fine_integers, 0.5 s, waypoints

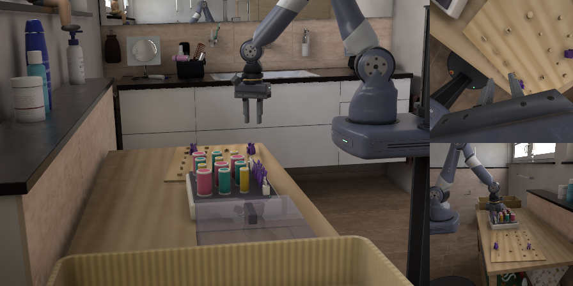R 415 -117 936, 0 0 -100, 85 -52 0, 32. Base. Camera 703 1532 1256, -9 -97 -23, -99 10 -3
41546,-11696,93566,-27388,-15355,-45,3195,0,0,0

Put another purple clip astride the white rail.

40090,-21752,89035,-28680,-12865,64,3195,-7,10,0
